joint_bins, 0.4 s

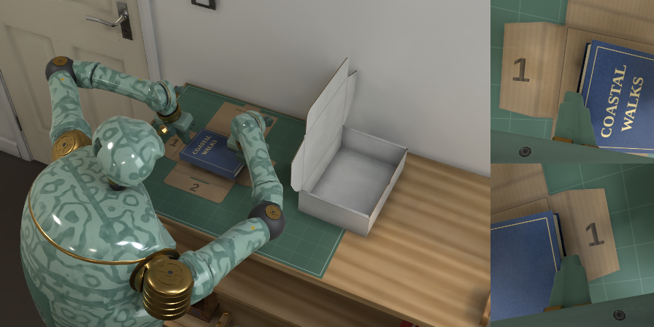R joints 92 -8 -74 67 100 -102 74, 557 142 877, 14 25 -96, 50 -86 -15, 0. L joints 131 78 -120 132 103 -85 107, 453 323 882, 29 -4 -96, 43 -89 17, 0. Torso joints 209. Base. Camera -149 -986 2269, 36 59 -72, 84 -55 -2

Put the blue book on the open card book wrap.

124 101 131 76 114 146 85 0 116 132 125 115 116 139 118 0 128 128 128 128
